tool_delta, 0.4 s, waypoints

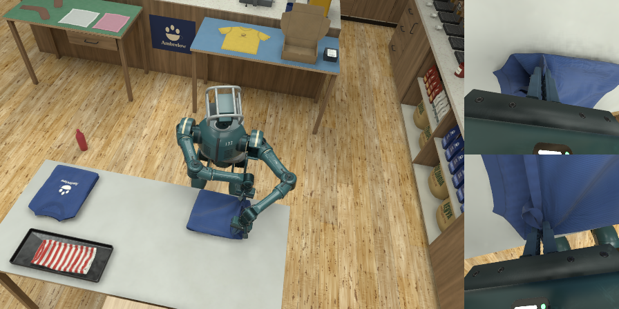R 190 1775 1200, -7 100 1, -98 -7 18, 7. L 144 1774 989, -31 95 5, -94 -31 16, 4. Base. Camera 2618, 5 75 66, 100 -7 0

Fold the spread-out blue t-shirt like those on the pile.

R499486508507500500499 L499484504501500500496
